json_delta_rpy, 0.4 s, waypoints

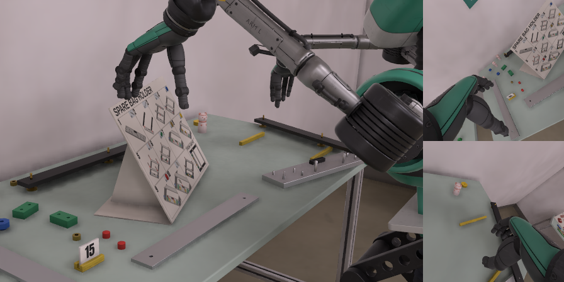R 586 -300 178, 0 -1 -100, 57 -82 1, 58, tips 15 10 125, 21 83 126, 4 83 125, -13 84 122, -28 86 109. L 385 525 357, 1 1 -100, -100 -1 -1, 96, tips 15 10 124, 21 -103 125, 4 -104 125, -12 -104 122, -27 -100 104. Base. Camera -215 1241 569, 53 -79 -30, -82 -57 4

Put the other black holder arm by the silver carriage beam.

{"right": {"position": {"x": 11.5, "y": 122.2, "z": 46.0}, "rotation": {"roll": 0.5, "pitch": 0.1, "yaw": 28.4}, "thumb": {"thumb_x": 0.0, "thumb_y": -0.2, "thumb_z": 0.0}, "index": {"index_x": 0.1, "index_y": -0.2, "index_z": 0.0}, "middle": {"middle_x": 0.1, "middle_y": -0.4, "middle_z": 0.0}, "ring": {"ring_x": 0.0, "ring_y": 0.2, "ring_z": 0.0}}, "left": {"position": {"x": 0.0, "y": 0.1, "z": -0.1}, "thumb": {"thumb_x": 0.0, "thumb_y": 0.0, "thumb_z": 0.5}, "index": {"index_x": 0.0, "index_y": -0.2, "index_z": 0.5}, "middle": {"middle_x": 0.0, "middle_y": 0.5, "middle_z": -0.1}, "ring": {"ring_x": 0.0, "ring_y": 0.0, "ring_z": -0.1}, "little": {"little_x": -0.6, "little_y": -2.7, "little_z": -1.6}}}
